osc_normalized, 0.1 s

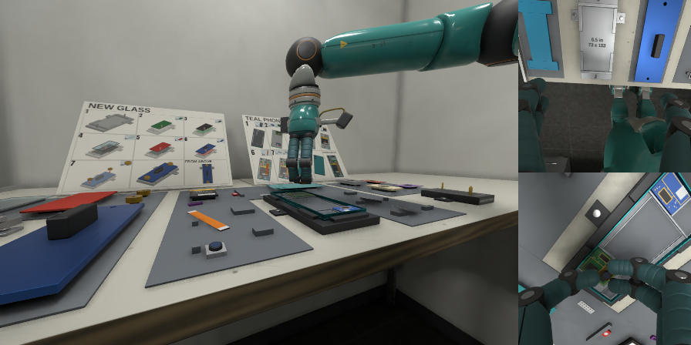R 466 -240 40, -1 -1 -100, -71 70 0, 7, tips 0 -14 129, 12 11 130, -12 11 130. L 367 217 215, 0 0 -100, 0 -100 0, 126, tips 0 75 145, 12 -74 147, -12 -74 147. Base. Camera 178 -33 89, 93 -36 -8, -36 -93 0

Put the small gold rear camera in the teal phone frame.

[0.021, 0.063, -0.011, 0.000, 0.000, 0.000, 1.00, 0.000, 0.000, 0.000, 0.000, 0.000, 0.000, 0.000, 0.000, 0.000, 0.000, 0.000, 0.000, 0.000, 0.000, 0.000, -1.00, 0.000, 0.000, 0.000, 0.000, 0.000, 0.000, 0.000, 0.000, 0.000, 0.000, 0.000, 0.000]
